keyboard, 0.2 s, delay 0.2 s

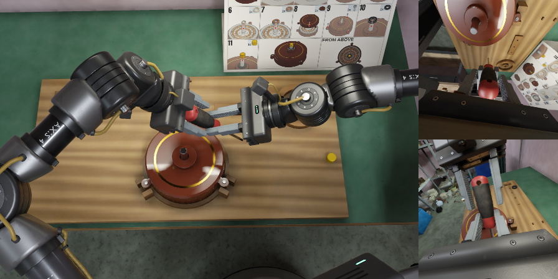R 5 892 389, -92 39 -2, -2 0 100, 27. L -18 865 388, 60 80 1, 10 -9 99, 50. Base. Camera 1088, 0 93 37, 100 0 0

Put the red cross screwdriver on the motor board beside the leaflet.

R> x27 L> a15 r19 s1
